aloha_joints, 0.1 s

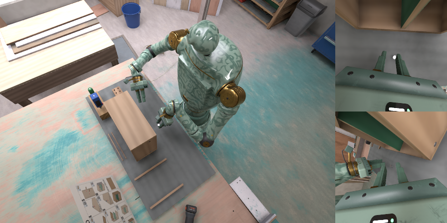R joints 21 42 -19 127 97 -76 38, 425 -116 161, 29 80 -53, 54 -59 -60, 27. L joints 36 18 -55 128 71 -141 107, 402 57 82, 42 -9 -90, -19 -98 1, 27. Torso joints 312. Base. Camera 647 444 1183, -28 -35 -89, -83 56 4
[0.632, 0.311, -0.958, 2.226, 1.242, -2.462, 1.875, 0.25, 0.364, 0.725, -0.334, 2.222, 1.697, -1.320, 0.658, 0.24, 0.312, 0.000, 0.000, 0.000]

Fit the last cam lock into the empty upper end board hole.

[0.635, 0.224, -0.979, 2.174, 1.272, -2.580, 2.008, 0.25, 0.264, 0.745, -0.151, 2.121, 1.933, -1.189, 0.632, 0.00, 0.311, 0.000, 0.000, 0.000]
